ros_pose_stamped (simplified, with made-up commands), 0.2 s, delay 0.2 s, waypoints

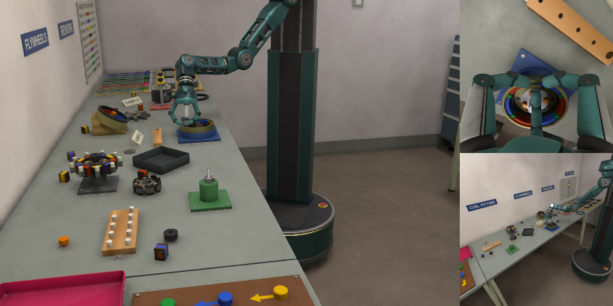R 575 -257 833, 9 -5 -99, -85 -52 -5, 22, tips 0 -20 136, 17 10 136, -15 9 135. Base. Camera 2051 518 1321, -87 -35 -34, -36 93 -2
pose: {position: {x: 0.5755, y: -0.2566, z: 0.8335}, orientation: {x: -0.869, y: 0.492, z: -0.051, w: 0.002}}
gripper: {position: 0.0218}
thumb: {thumb_x: 0.0000, thumb_y: -0.0198, thumb_z: 0.1362}
index: {index_x: 0.0173, index_y: 0.0100, index_z: 0.1360}
middle: {middle_x: -0.0154, middle_y: 0.0089, middle_z: 0.1354}
base: {forward: 0.0000, left: 0.0000, turn_left: 0.000}

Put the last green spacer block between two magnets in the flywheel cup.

pose: {position: {x: 0.5751, y: -0.2563, z: 0.8371}, orientation: {x: -0.866, y: 0.498, z: -0.050, w: 0.001}}
gripper: {position: 0.0238}
thumb: {thumb_x: 0.0000, thumb_y: -0.0198, thumb_z: 0.1366}
index: {index_x: 0.0176, index_y: 0.0101, index_z: 0.1360}
middle: {middle_x: -0.0177, middle_y: 0.0098, middle_z: 0.1367}
